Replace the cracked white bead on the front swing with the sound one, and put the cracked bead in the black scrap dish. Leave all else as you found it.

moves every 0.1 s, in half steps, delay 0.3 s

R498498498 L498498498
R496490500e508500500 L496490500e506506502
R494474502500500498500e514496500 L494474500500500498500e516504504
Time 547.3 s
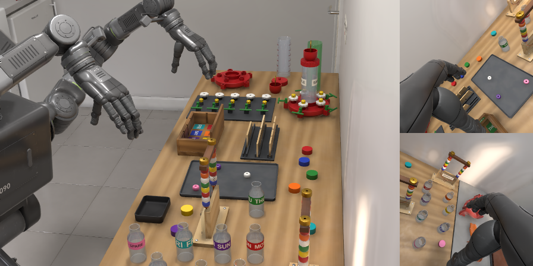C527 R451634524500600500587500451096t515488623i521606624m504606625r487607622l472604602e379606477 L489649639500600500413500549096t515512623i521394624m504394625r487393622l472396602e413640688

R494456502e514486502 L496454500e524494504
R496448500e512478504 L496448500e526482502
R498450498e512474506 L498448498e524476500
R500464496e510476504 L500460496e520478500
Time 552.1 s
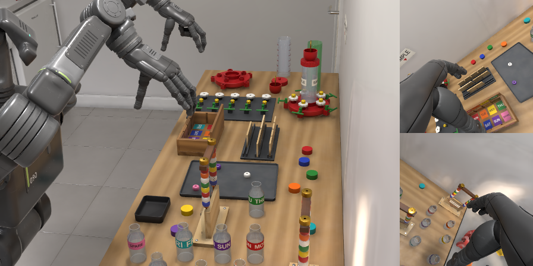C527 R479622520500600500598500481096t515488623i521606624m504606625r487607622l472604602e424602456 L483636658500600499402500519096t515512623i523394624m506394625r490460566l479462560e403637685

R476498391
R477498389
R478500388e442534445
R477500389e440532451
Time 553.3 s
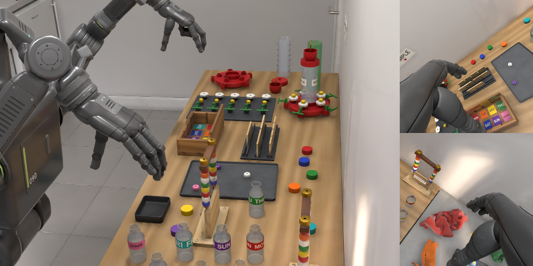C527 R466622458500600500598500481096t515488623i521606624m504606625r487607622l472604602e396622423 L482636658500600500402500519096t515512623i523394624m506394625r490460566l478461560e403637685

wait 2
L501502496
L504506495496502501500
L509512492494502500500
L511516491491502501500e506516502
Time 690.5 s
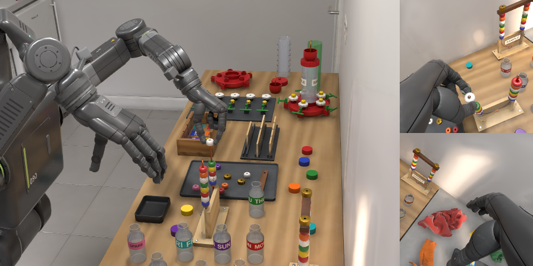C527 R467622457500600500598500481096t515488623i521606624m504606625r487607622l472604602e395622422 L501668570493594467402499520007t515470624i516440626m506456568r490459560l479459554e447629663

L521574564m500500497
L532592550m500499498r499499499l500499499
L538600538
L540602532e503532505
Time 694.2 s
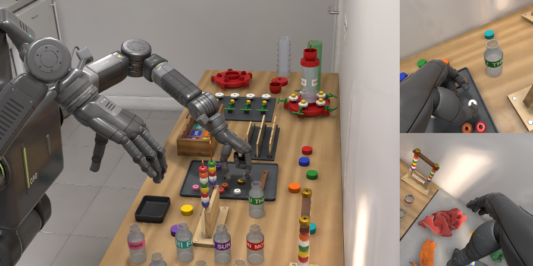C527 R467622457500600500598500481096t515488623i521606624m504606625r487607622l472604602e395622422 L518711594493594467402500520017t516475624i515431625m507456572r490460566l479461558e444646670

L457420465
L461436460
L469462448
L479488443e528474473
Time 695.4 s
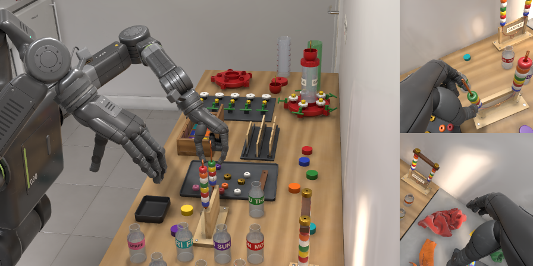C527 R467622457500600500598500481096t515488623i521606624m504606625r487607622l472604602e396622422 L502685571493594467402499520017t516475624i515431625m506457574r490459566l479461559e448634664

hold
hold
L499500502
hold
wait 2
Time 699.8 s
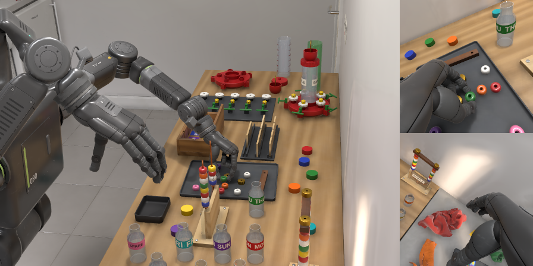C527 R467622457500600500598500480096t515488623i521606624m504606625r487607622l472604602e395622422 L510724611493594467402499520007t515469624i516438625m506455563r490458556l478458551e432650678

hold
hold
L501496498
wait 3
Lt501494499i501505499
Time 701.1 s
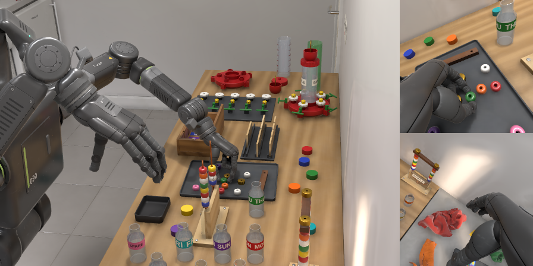C527 R466622457500600500598500481096t515488623i521606624m504606625r487607622l472604602e395622422 L510724611493594467402499520009t516470624i516437626m506455563r490458556l478458551e432651677

Lm500500502r500501504
Lm500501507l501502505
Li499499500m500502508r500501507l500501503
L498486499m500502505l501503504
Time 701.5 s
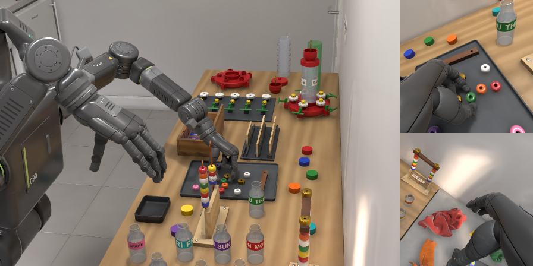C527 R466622457500600500598500481096t515488623i521606624m504606625r487607622l472604602e395622422 L510724611493594467402499520013t515473624i516434625m506455564r490458556l478458551e432651677

L499462497t500501500m500500503r500500504l501502503
L497434491r500500502l501501503
L493412477m500499502r500500502
L491406457
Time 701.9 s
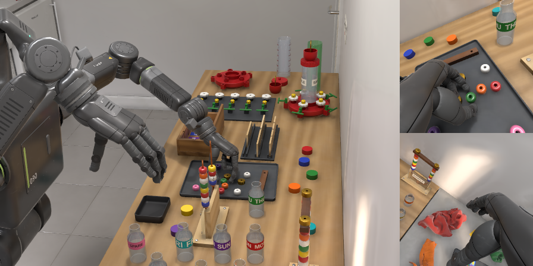C527 R467622457500600500598500481096t515488623i521606624m504606625r487607622l472604602e395622422 L510724611493594467402499520015t515474624i515431626m506458571r490460563l478460556e432650678

L486412439m500499502l500499501
L484418427
L485420424e533468477
L485426424e536462472
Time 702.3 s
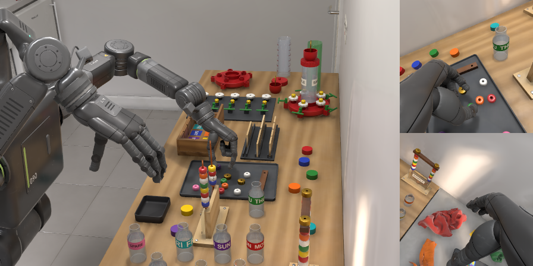C527 R466622457500600500598500481096t515488623i521606624m504606625r487607622l472604602e395622422 L509708607493594467402500520016t515475624i515431626m506457573r490460566l479461558e430648678

L484436425e539464471
L483460429e537468470
L483478429
L485498436
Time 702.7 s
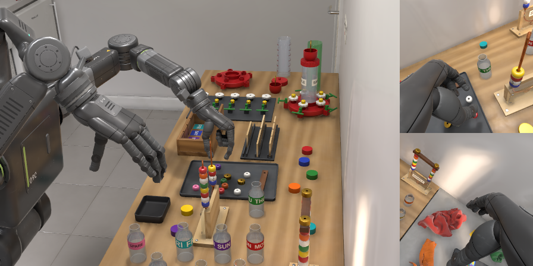C527 R466621457500600500598500481096t515488623i521606624m504606625r487607622l472604602e395622422 L506692591493594467402500520016t515475624i515431626m506456574r490460566l478461559e436642674

L487506449
L490508461
L491506470
L494504479
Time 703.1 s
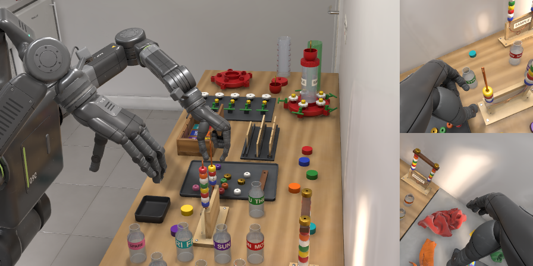C527 R466622457500600500598500481096t515488623i521606624m504606625r487607622l472604602e395622422 L503687577493594467402499520016t515475624i515431626m506456574r490460566l479461559e444637668

L497500491
L499498497
hold
hold
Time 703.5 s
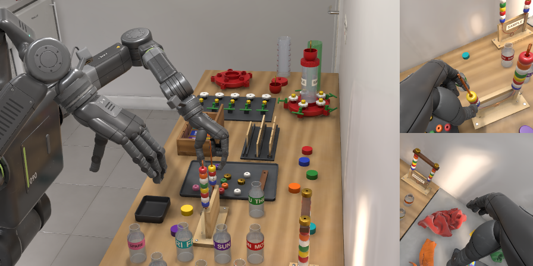C527 R467622457500600500598500481096t515488623i521606624m504606625r487607622l472604602e395622422 L502689570493594467402499520016t515475624i515431626m506456574r490460566l479461559e449636664

hold
hold
hold
L497500503
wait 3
L499496497t500496500i500506500
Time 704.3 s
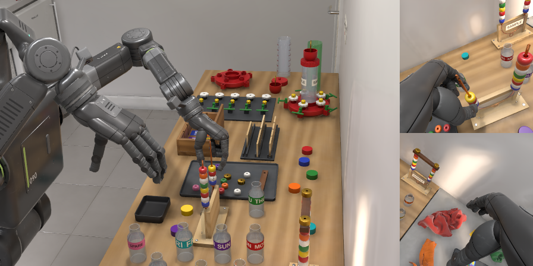C527 R467622457500600500598500481096t515488623i521606624m504606625r487607622l472604602e395622422 L502689570493594467402499520016t515475624i515431626m506456574r490460566l479461559e449636663

hold
L499496497t500496500i501506500
Lt500496500i501506500
Li501506500
Lt500499500i500504499
Lt500494498i500507497m500500498r500500498l500500499
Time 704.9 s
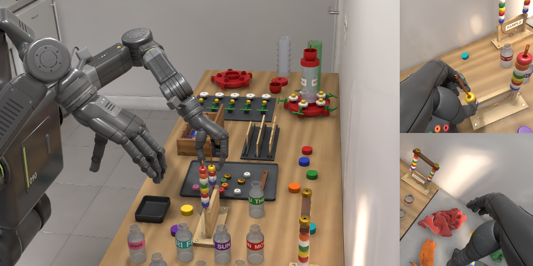C527 R467622457500600500598500481096t515488623i521606624m504606625r487607622l472604602e395622422 L502689570493594467402499520010t515471624i515437626m506456574r490460566l479461559e449636663

Lt501490497i502511496m500500497r500500497l501500497
Lt501489496i502511496m500500497
Lt501488497i502511497m500500497r500500497l501499497
Lm500500497r500500497
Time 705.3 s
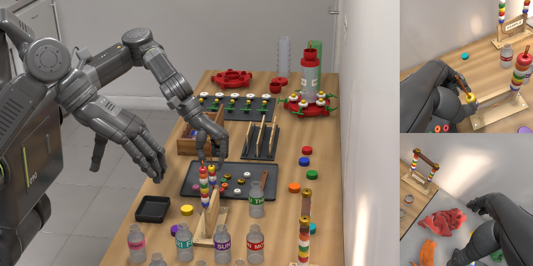C527 R467622457500600500598500481096t515488623i521606624m504606625r487607622l472604602e395622422 L502689570493594467402499520009t515471625i515439626m506456574r490460566l478461559e449636663

L497494501m500500497l500500498
L497474501m500500497r500500497l500500498
L497450501
L497430501i502512496m500500497r500499497l500499498e489470503
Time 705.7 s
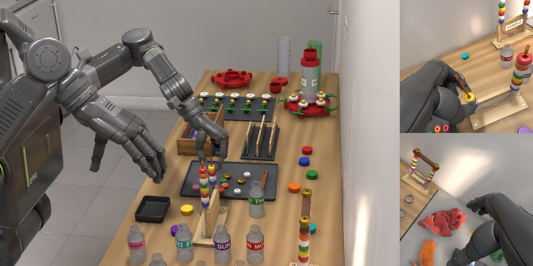C527 R467622457500600500598500481096t515488623i521606624m504606625r487607622l472604602e395622422 L502689570493594467402499520007t515470624i516439626m506456570r490460562l479460555e449636663

L497424503
L497418501i501512496m500500497r500499498l500499498
L498418506
L498420520m500499498r500499498l500499499
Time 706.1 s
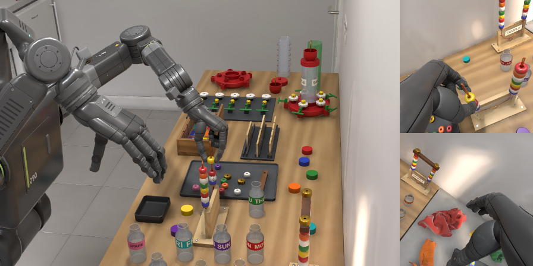C527 R467622457500600500598500480096t515488623i521606624m504606625r487607622l472604602e395622422 L501681570493594467402500520007t515470624i516439626m506456567r490460559l479460553e448633663

L496434539
L496486558e463512536
L494542570
L494582572
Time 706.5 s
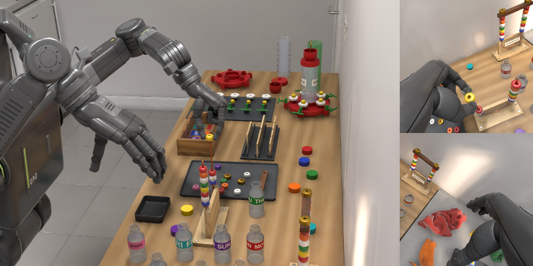C527 R467622456500600500598500481096t515488623i521606624m504606625r487607622l472604602e395622422 L501664571493594467402499520008t515470624i515439626m507455564r490459557l478458551e446628664

L495592566
L495598559
L495598555
L495596553
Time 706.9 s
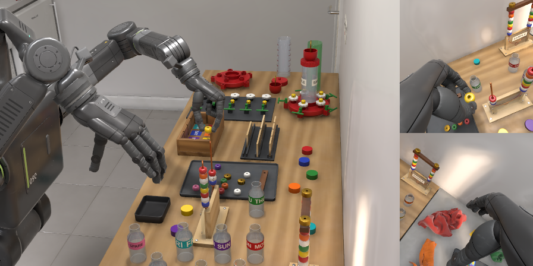C527 R466622457500600500598500481096t515488623i521606624m504606625r487607622l472604602e395622422 L501667582493594467402500520008t515470624i515439626m507455563r490458556l478458551e438634672

L495598553
L496598551
L495596547
L497594535
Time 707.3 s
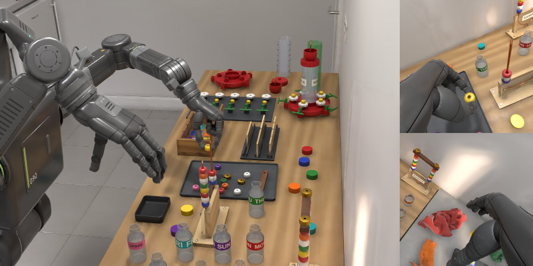C527 R466622457500600500598500481096t515488623i521606624m504606625r487607622l472604602e395622422 L500689596493594467402499520008t515470624i515439626m507455563r490458556l478458551e429645678

L498590525
L499576510e511502497
L499562504
L500540500
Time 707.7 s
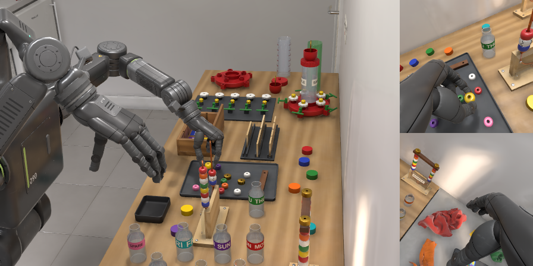C527 R466622457500600500598500481096t515488623i521606624m504606625r487607622l472604602e395622422 L499707605493594467402499520008t515470624i515439626m507455563r490458556l478458551e424651681

L498526499
L498510499
hold
hold
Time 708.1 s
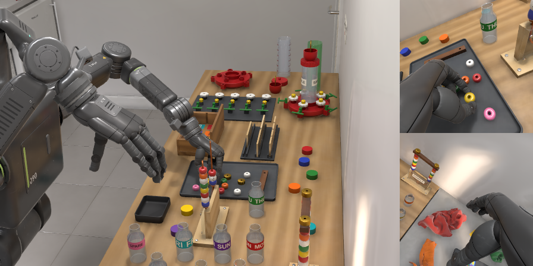C527 R466622457500600500598500481096t515488623i521606624m504606625r487607622l472604602e395622422 L499723607493594467402499520008t515470624i515439626m507455563r490458556l478458551e426651680

hold
hold
L501496498
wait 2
L501498498
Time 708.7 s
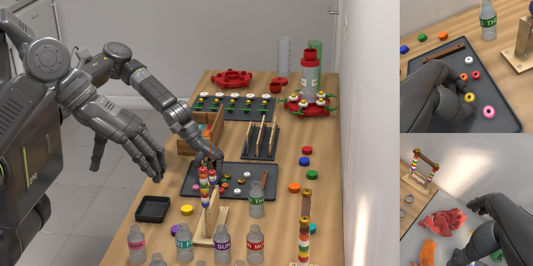C527 R466622457500600500598500481096t515488623i521606624m504606625r487607622l472604602e395622422 L499725607493594467402499520008t515470624i515439626m507455563r490458556l478458551e426652680

hold
L500498500
hold
Lt501494499i501506499r500499500
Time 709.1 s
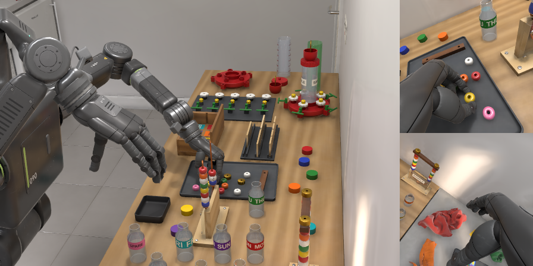C527 R466622457500600500598500481096t515488623i521606624m504606625r487607622l472604602e395622422 L499724606493594467402499520008t515470624i515439626m507455563r490458556l478458551e427652680

Lt501500500i500501500r500500499
Lt500501500i500499500r500501500
Lt500502500i500499500r500501500
Lt500502500i500498500
Lt500502500i500497500
